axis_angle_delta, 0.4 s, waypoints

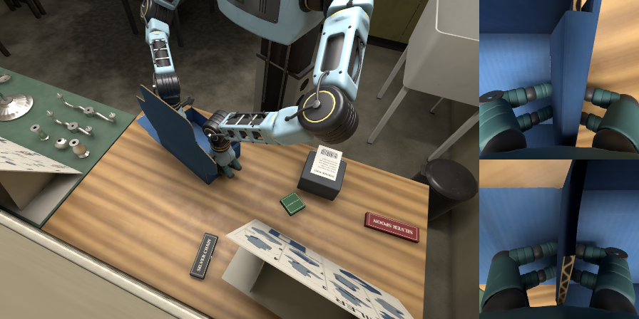R 370 -114 -3, 8 0 -100, -2 100 0, 0, tips 19 -6 107, 19 6 107, -19 7 107, -19 -6 108. L 364 121 5, 0 0 -100, -2 100 0, 13, tips 19 16 107, 19 -14 106, -19 -14 105, -19 15 106. Base. Camera 662 478 776, -40 -37 -84, -69 73 0

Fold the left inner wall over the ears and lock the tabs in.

right position: 0.0 -0.1 -0.1; rotation: 0.30 -0.88 -0.37 0.1; gripper: 0.0; thumb: 0.0 0.8 -0.6; index: 0.0 -1.4 -1.1; middle: 0.0 -1.4 -1.2; ring: 0.0 1.4 -1.3
left position: 0.0 0.2 -1.6; gripper: 0.0; thumb: 0.0 -0.4 -0.3; index: 0.0 0.7 -0.4; middle: 0.0 0.7 -0.4; ring: 0.0 -0.8 -0.5
base: 0.0 0.0 0.0
